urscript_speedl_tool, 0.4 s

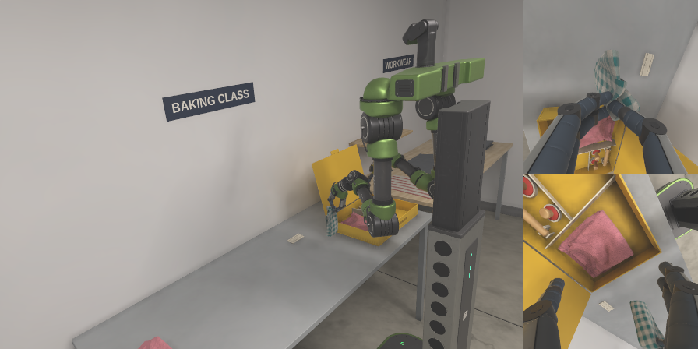R 551 774 1832, -20 98 -1, 19 3 -98, 126, tips 0 -75 145, 12 74 146, -12 74 147. L 298 788 1657, -19 94 27, -69 -33 64, 0, tips 0 5 145, 12 -6 147, -12 -6 147. Base. Camera 1040, -3 32 95, 99 10 0

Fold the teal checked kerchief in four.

speedl(in_tool([0.003, -0.002, 0.000, 0.00, 0.00, 0.00]), a=5) # right
rq_move(0) # right
set_thumb([0.000, 0.000, 0.000]) # right
set_index([0.000, 0.000, 0.000]) # right
set_middle([0.000, 0.000, 0.000]) # right
speedl(in_tool([-0.003, 0.000, 0.000, 0.00, 0.00, 0.00]), a=5) # left
rq_move(255) # left
set_thumb([0.000, 0.000, 0.000]) # left
set_index([0.000, 0.000, 0.000]) # left
set_middle([0.000, 0.000, 0.000]) # left
set_base([0.000, 0.031, 0.000])
